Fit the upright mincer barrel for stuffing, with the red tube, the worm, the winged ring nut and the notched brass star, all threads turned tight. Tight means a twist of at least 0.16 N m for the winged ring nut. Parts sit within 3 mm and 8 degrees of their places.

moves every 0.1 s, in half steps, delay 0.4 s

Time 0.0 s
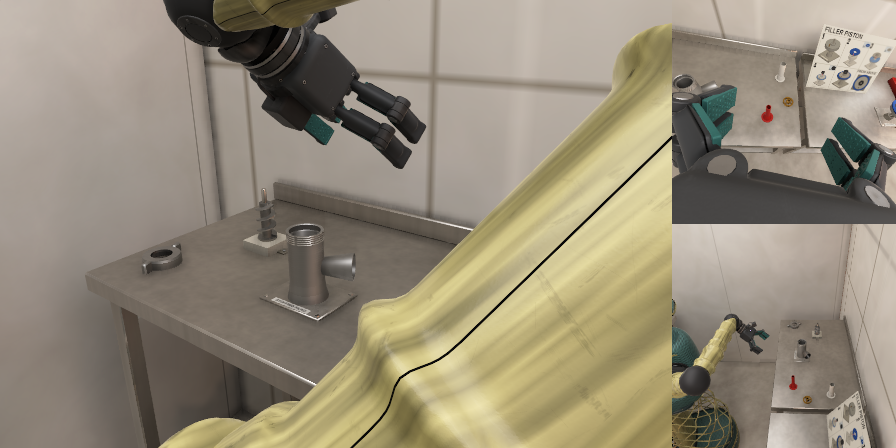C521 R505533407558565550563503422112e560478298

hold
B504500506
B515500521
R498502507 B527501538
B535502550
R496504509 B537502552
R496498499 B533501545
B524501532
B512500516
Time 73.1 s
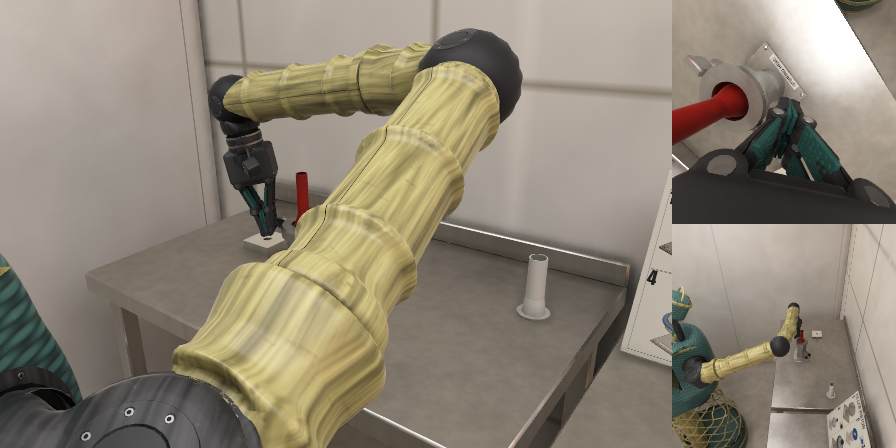C521 R463594506519598493402520510000e529523419

R572502522495498521500e533526491
R576500505499500520500e555524476
R574500492503500522500e572522466
R569500474509500521500e588516451
R563500461513500518500e598510434
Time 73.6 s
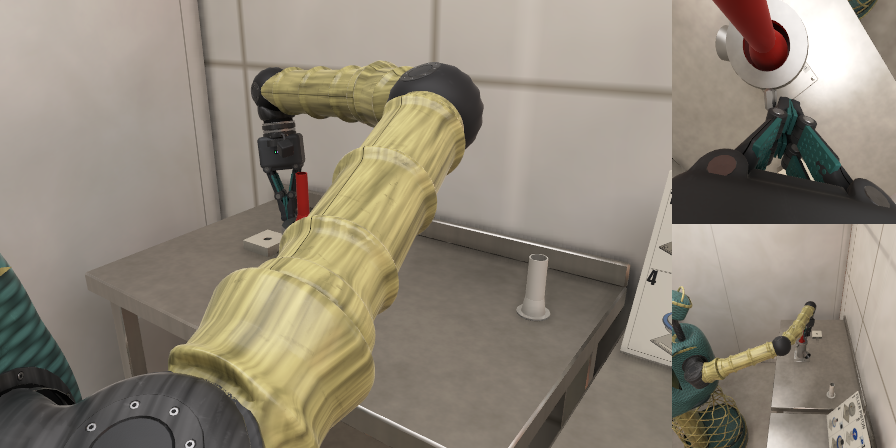C521 R476595520504598480400506508000e528532423

R547498445516500516500e599508427
R529498435518500514500e597506418
R514498431520500509500e587502417
R502498431521500505500e574502423
R494498432522500501500e564500426
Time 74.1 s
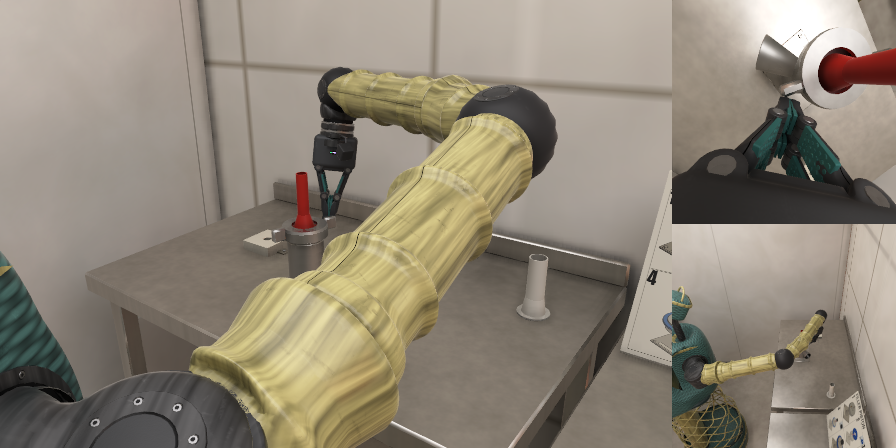C521 R494595514485598486401486507000e552537408

R490500431520500497500e553500434
R480500432519500491500e539494446
R469500436516500488500
R450498446514498484500
R438498458509498480500
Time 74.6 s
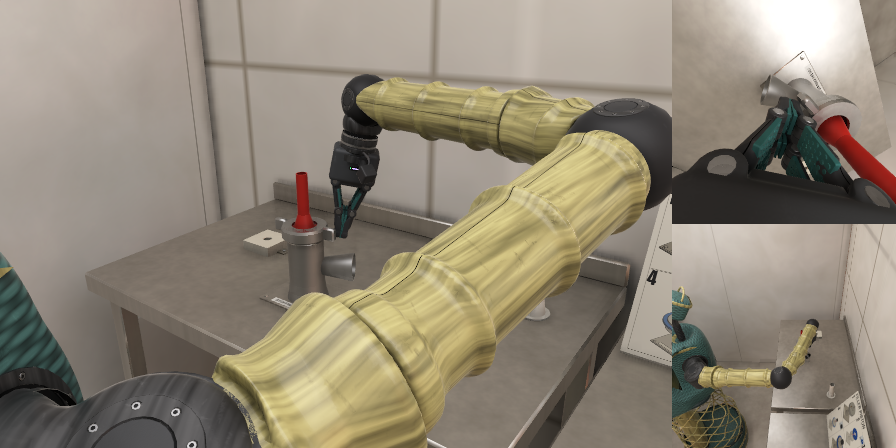C521 R497595496480598507402480504000e572537387

R428500476505500479500e463468538
R424500493501500478500e446468558
R424500509497500478500e429464571
R426500523493500479500e416464577
R435500540487500482500e408474580
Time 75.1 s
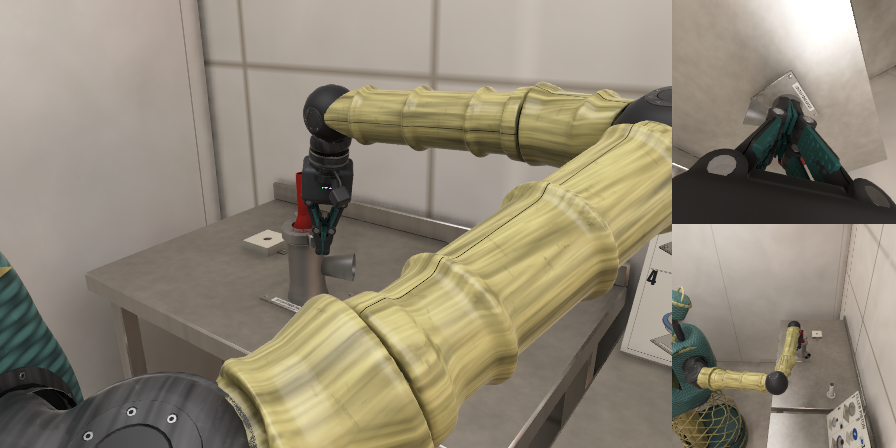C521 R485595481495598520400495501000e571530385

R449500554484500484500e408482576
R469500563482498486500e417496568
R483500565480498491500e426504559
R493500566479500495500e433512552
R497500567480500499500e438518547
